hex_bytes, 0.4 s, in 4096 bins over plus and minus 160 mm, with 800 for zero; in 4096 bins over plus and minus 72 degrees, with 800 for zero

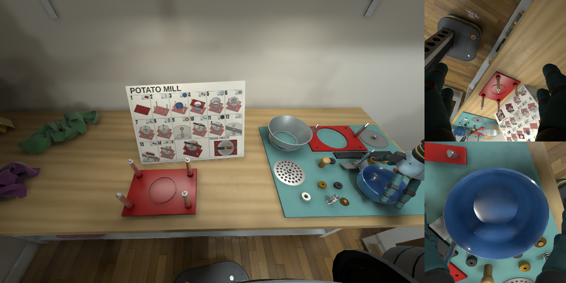R 571 499 258, 0 100 0, -48 0 -88, 112, tips 19 -86 120, 19 85 121, -19 85 121, -19 -84 121. L -498 250 38, 20 97 12, -51 0 86, 112, tips 19 66 131, 19 -66 131, -19 -66 131, -19 66 131. Base. Camera 1412, 0 76 65, 100 0 0

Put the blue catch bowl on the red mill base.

80480185680080080000080084D83280078E84980078E84980086C84F800800800800800800000800800800800800800800800800800800800800800800
